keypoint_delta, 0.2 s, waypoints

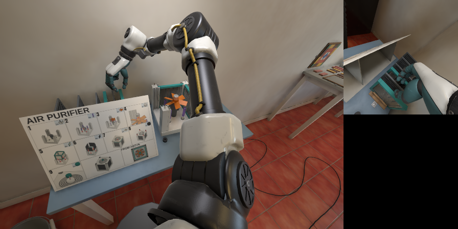R -211 369 532, 0 100 -1, -80 0 -60, 23, tips 15 28 125, 24 65 125, 6 66 125, -10 40 66, -21 39 60. Base. Head -64 42. Camera 610, 7 70 71, 100 -9 0

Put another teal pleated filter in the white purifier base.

R504500502496501497503500502t500501500i500500500m500500500l500500500 E501500
